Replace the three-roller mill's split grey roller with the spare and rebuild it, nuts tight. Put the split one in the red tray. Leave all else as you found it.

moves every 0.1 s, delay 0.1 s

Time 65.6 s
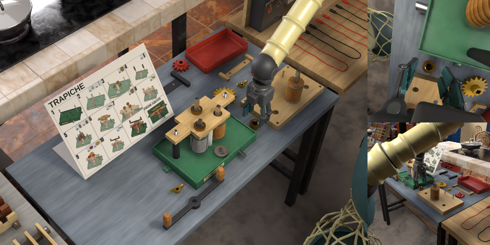C549 R566836555500600499431500572060e642714623

R481463472e489484481
R480463472e487485480
R477464473500500500500e486486480
R473467473e482489479
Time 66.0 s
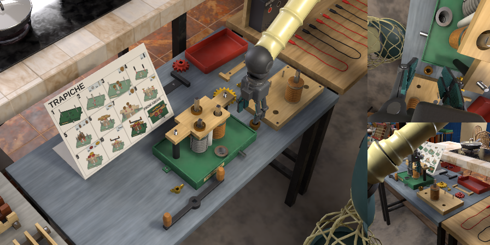C549 R558819544500600500431500572060e638706614

R469470473e479492478
R464475475e476496477
R460480478e473501476
R455488482e470506476
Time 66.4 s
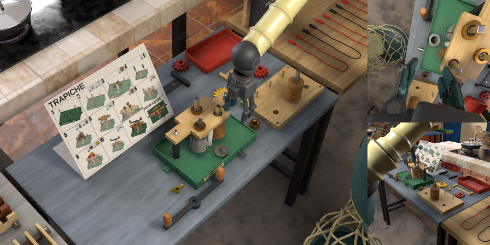C549 R544805532500600500431500572060e629702604

R452495486e468511477
R451500491e468514478
R453505495e470517480
R467517498e477518487
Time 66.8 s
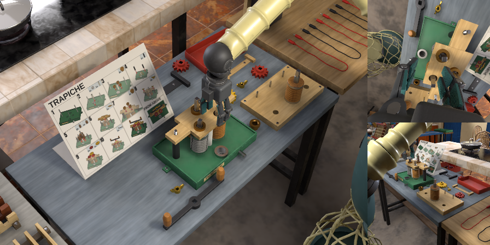C549 R526802526501600500431501572060e615707594

R483528500e484517495
R494525501e491512499
R500515501
R501506500
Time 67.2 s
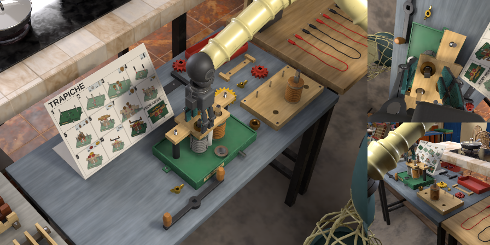C549 R514810526501600500431501572060e607714590

hold
hold
R500500500500500500460
R500500500500500500460
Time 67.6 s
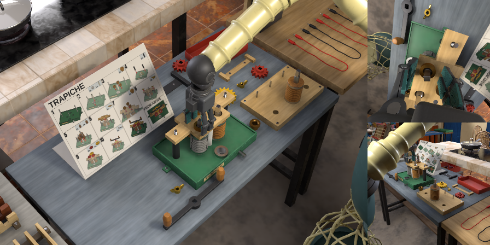C549 R514813526500600500431500572060e607714591

R500501500500500500460
R500501500500500500462
hold
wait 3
R500490500
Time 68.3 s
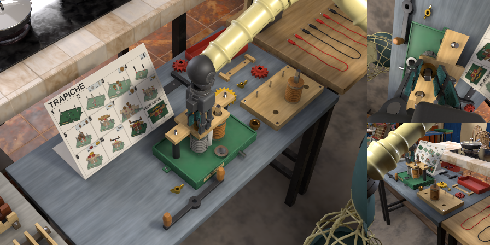C549 R514813525500600500431500572037e607714591

R500477499
R500462499e509485499
R500452499e511482498
R498447500e511481496
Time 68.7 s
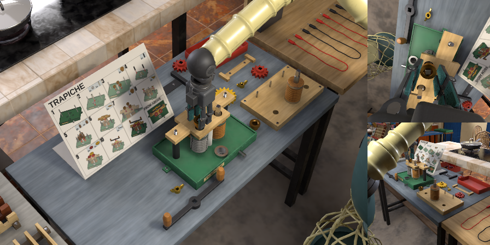C549 R514804525500600499431500572037e609710590

R493451499e506485492
R477479498e490501486
R461509496e473518480
R454529496e466528478
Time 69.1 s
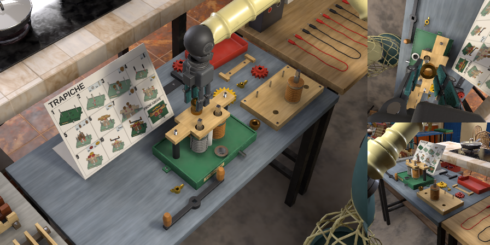C549 R510785525500600499431500572037e610705587

R455534496e467531478
R458533496e468533477
R458533497e470534476
R458537497e471536474
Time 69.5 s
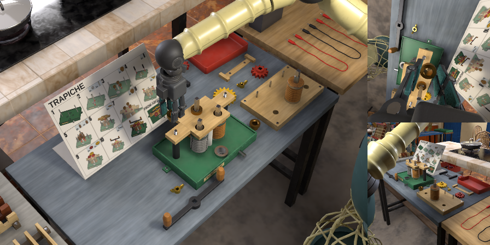C549 R490798524501600499431501572037e595719577

R461540497e473538474
R469544497e477537478
R476548498e481537483
R480551498e484538486
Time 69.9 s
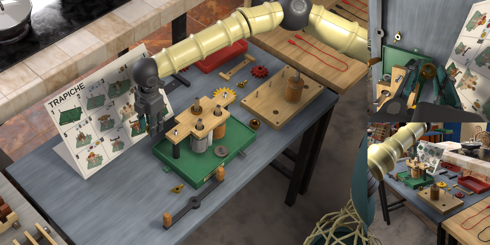C549 R474815523501600499431501572037e584736566

R484553499e486538487
R489550498e490532489
R493543499e492528492
R497531500
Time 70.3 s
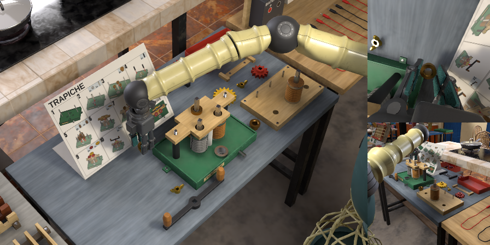C549 R467835522501600499431501572037e577752560

R499520500500500501523
R500509500
hold
hold
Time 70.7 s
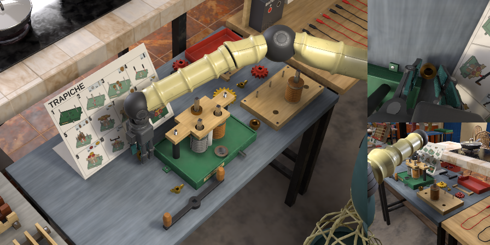C549 R465847522500600499431500572051e576758559

hold
hold
R502484500
R503469501
R506457503e506474508
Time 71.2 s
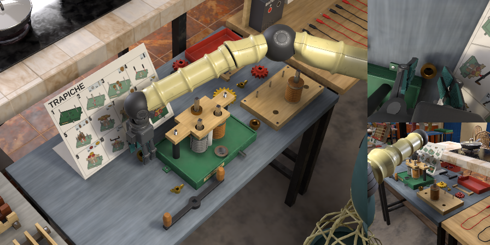C549 R466845522500600500431500572060e576756559

R509452504e509471511
R511450506e510468512
R515452506e513467514
R523457510e518466522
